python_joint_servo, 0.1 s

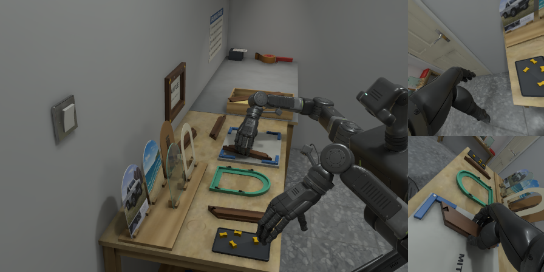R joints 114 107 -89 104 121 -75 -58, 370 -486 38, 7 1 -100, 61 79 5, 33, tips 15 22 125, 21 69 126, 4 70 125, -12 70 121, -28 77 110. L joints 120 46 -73 103 -104 94 -127, 563 200 194, 0 0 -100, -100 0 0, 96, tips 15 12 123, 21 -106 124, 4 -106 125, -13 -107 122, -28 -104 102. Torso joints 128. Base. Camera 968 862 804, -26 -86 -43, -96 27 3
right.servo_j([1.988, 1.869, -1.559, 1.812, 2.119, -1.307, -1.011])
right.gripper.move(0.033)
right.move_thumb(0.015, 0.022, 0.125)
right.move_index(0.021, 0.069, 0.126)
right.move_middle(0.004, 0.070, 0.125)
right.move_ring(-0.012, 0.070, 0.121)
right.move_little(-0.028, 0.077, 0.110)
left.servo_j([2.092, 0.809, -1.270, 1.790, -1.820, 1.645, -2.210])
left.gripper.move(0.096)
left.move_thumb(0.015, 0.012, 0.123)
left.move_index(0.021, -0.106, 0.124)
left.move_middle(0.004, -0.106, 0.125)
left.move_ring(-0.013, -0.107, 0.122)
left.move_little(-0.028, -0.104, 0.102)
torso.move(0.128)
base.move(0.000, 0.000, 0.000)

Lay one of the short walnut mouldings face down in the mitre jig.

right.gripper.move(0.016)
right.move_thumb(0.015, 0.022, 0.124)
right.move_index(0.021, 0.067, 0.126)
right.move_middle(0.004, 0.065, 0.125)
right.move_ring(-0.012, 0.065, 0.121)
right.move_little(-0.028, 0.073, 0.110)
